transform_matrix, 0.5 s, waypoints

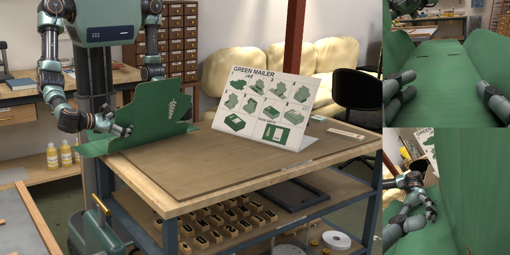R 527 -131 117, 5 97 -25, 94 -13 -33, 44, tips 0 -32 129, 12 31 131, -12 29 130. L 411 -20 29, 3 -97 -23, -99 0 -10, 80, tips 0 49 146, 12 -47 147, -12 -48 147. Base. Camera 1881 -805 636, -77 55 -33, 58 82 0
right matrix: 0.349 0.936 0.051 0.527 0.216 -0.133 0.967 -0.131 0.912 -0.327 -0.248 0.117; gripper: 0.044; thumb: 0.000 -0.032 0.129; index: 0.012 0.031 0.131; middle: -0.012 0.029 0.130
left matrix: -0.099 -0.995 0.026 0.411 -0.234 -0.002 -0.972 -0.020 0.967 -0.103 -0.232 0.029; gripper: 0.080; thumb: 0.000 0.049 0.146; index: 0.012 -0.047 0.147; middle: -0.012 -0.048 0.147
base: 0.000 0.000 0.000

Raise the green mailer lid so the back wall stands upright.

right matrix: 0.066 0.998 -0.004 0.501 0.235 -0.011 0.972 -0.134 0.970 -0.066 -0.236 0.116; gripper: 0.043; thumb: 0.000 -0.031 0.130; index: 0.012 0.030 0.130; middle: -0.012 0.027 0.130
left matrix: -0.094 -0.995 0.026 0.411 -0.259 0.000 -0.966 -0.019 0.961 -0.098 -0.258 0.017; index: 0.012 -0.048 0.147; middle: -0.012 -0.052 0.147
